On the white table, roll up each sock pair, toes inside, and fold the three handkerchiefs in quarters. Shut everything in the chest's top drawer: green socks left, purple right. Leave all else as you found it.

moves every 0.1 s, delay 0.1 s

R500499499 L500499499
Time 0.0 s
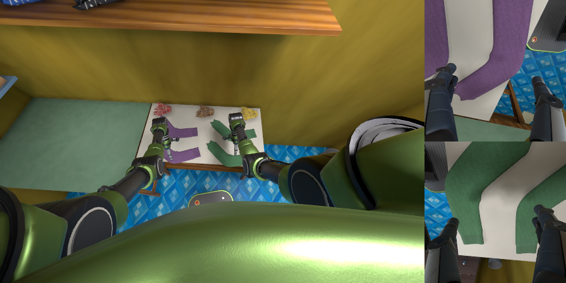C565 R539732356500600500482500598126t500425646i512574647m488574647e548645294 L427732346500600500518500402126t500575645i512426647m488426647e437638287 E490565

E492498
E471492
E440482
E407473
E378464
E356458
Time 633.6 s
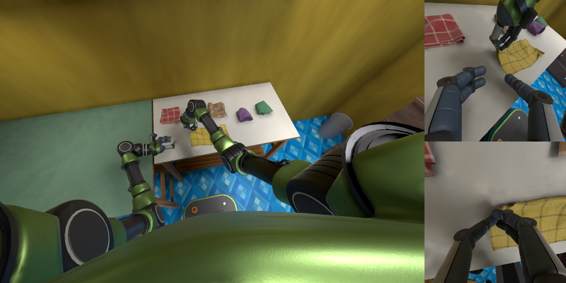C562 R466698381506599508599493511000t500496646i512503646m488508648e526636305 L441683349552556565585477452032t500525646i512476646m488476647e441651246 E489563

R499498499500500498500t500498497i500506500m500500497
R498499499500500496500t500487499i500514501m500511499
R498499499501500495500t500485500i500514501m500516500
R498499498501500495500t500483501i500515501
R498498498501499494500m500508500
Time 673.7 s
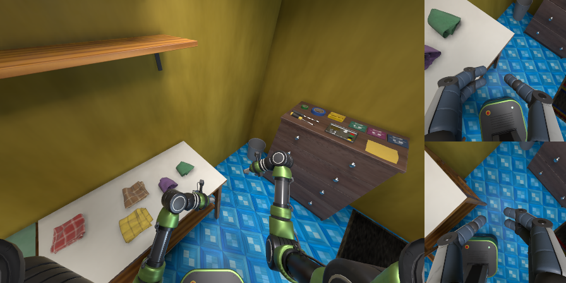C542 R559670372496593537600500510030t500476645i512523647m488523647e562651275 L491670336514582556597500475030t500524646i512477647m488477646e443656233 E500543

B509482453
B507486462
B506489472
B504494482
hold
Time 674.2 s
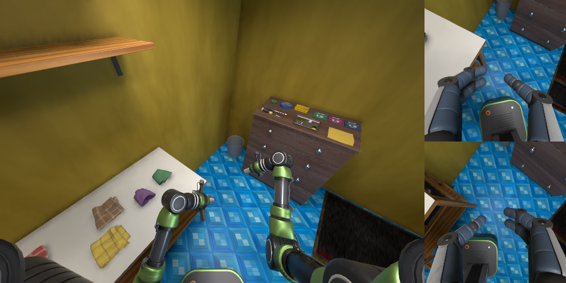C542 R559670372496593537600500510030t500476645i512523647m488523647e562651275 L491670337514582556597500475030t500524646i512477647m488477646e443656233 E500543

B504499495
B511499490
B520498481
B528497473
B536495466
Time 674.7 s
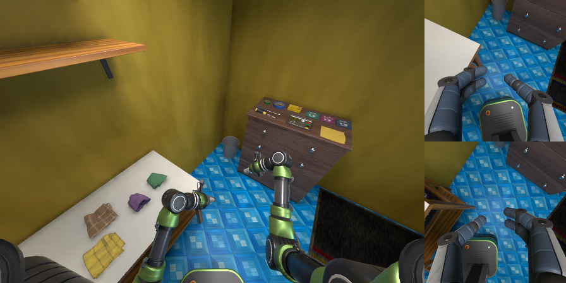C542 R559669373497593538600500509030t500476645i512523647m488523647e564651277 L492669338514582556597500475030t500524646i512477647m488477646e444657235 E500543

B543494460
B548493455
B552492450
B555491446
B559491443
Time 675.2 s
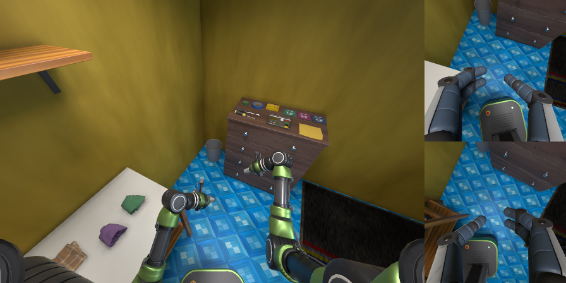C542 R559669373496593537600500509030t500476645i512523647m488523647e564651276 L492670337514582556597500475030t500524646i512477647m488477646e444657234 E500543

B561490442
B562490441
B562490440
B560491441
B558491444
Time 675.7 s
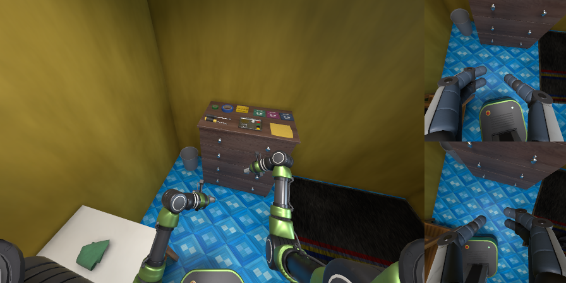C543 R559670372496593537600500510030t500476645i512523647m488523647e562651273 L492670336514582556597500475030t500524646i512477647m488477646e443656228 E500543

B555491448
B551492451
B545493456
B539495462
B532496469
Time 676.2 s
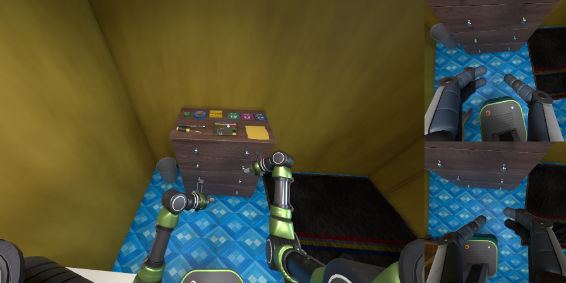C543 R559670372496593537600500510030t500476645i512523647m488523647e563651274 L491670336514582556597500475030t500524646i512477647m488477646e443656232 E500543

B525497476
B517498483
B509499491
hold
hold
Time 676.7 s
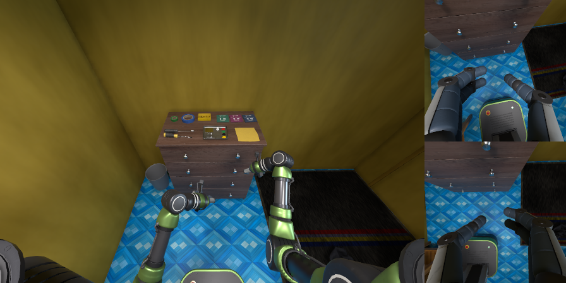C543 R559670372496593537600500510030t500476645i512523647m488523647e563651274 L491670336514582556597500475030t500524646i512477647m488477646e443656232 E500543

hold
hold
hold
hold
R500504499e500504500 L500504499e500504500
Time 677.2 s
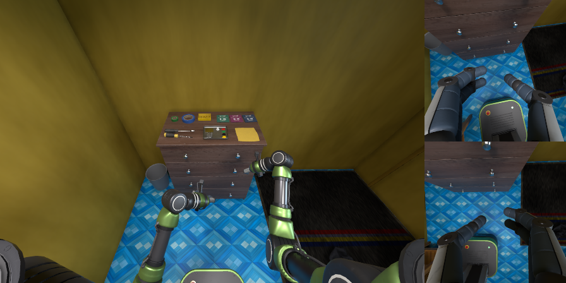C542 R559670372496593537600500510030t500476645i512523647m488523647e563651275 L492670337514582556597500475030t500524646i512477647m488477646e443656233 E500543

R500510498e500512500 L500511498e500512500
R500520498e500520500 L500520498e500520500
R500528499e500526499 L499528499e500525499
R500532499e500528499 L499532499e500527499
R499532499e500529499 L500532499e500528499
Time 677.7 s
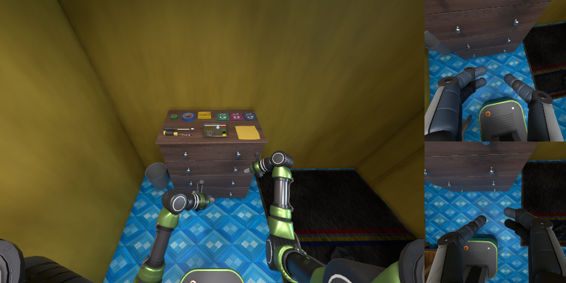C542 R559671372496593537600500509030t500476645i512523647m488523647e563651275 L491671337514582556597500475030t500524646i512477647m488477646e443656233 E500543

R499529499e500529500 L500529499e500529500
R499528499e500529500 L500529499e500529500
R500526499e500528501 L499527499e500529501
R500527499e500528501 L500528499e500528501
R500524499e500527502 L500524499e501528502
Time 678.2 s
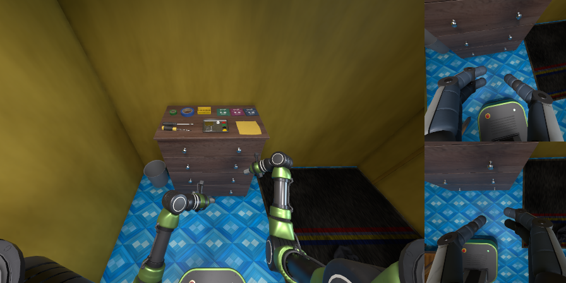C542 R559671372496593537600500510030t500476645i512523647m488523647e563650274 L492671337514582556597500475030t500524646i512477647m488477646e443655233 E500543

R500518500e501524503 L500518499e501526504
hold
hold
hold
hold
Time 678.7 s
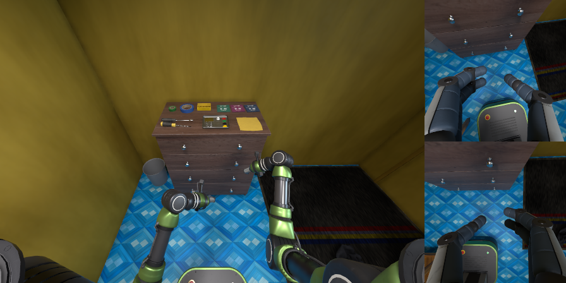C542 R559669373496593538600500510030t500476645i512523647m488523647e563651275 L492669337514582556597500475030t500524646i512477647m488477646e443656233 E500543

R499501499503500500500t500497500i500503500m500503500 L495501502502499500500t500502500i500497500m500497500
R497502500506500500500t500489500i500511500m500511500 L489501507505498499500t500511500i500489500m500489500
R495503502511501501500 L481502514509497498500
R494503504516501501500t500493500 L475502520512496498500
R493504507519502501500 L470503525515495498500
R493505509521502501500 L468503529517495497500
